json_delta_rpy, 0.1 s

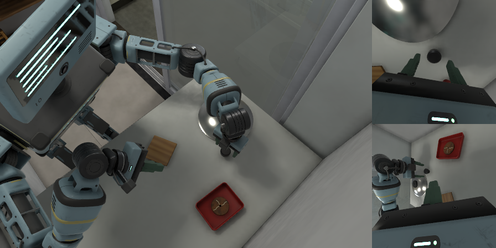R 505 -32 228, 55 48 -68, 3 -83 -56, 0. L 639 195 62, -1 0 -100, 98 -17 -1, 67. Base. Camera 706 -201 976, -24 40 -89, 87 50 -1

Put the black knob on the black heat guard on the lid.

{"left": {"position": {"x": 0.5, "y": -0.6, "z": -4.6}, "grip": 0.52}}
